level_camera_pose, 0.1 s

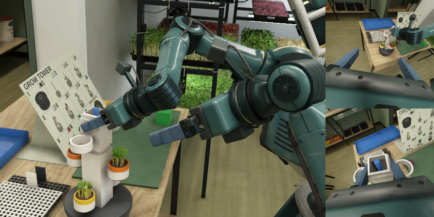R -143 440 881, -76 54 36, 43 0 90, 54. L 43 298 594, -64 56 52, 63 0 78, 110. Base. Camera 737, 2 41 91, 100 -4 0
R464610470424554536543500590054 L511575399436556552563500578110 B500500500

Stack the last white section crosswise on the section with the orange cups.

R464611470424554536543500590045
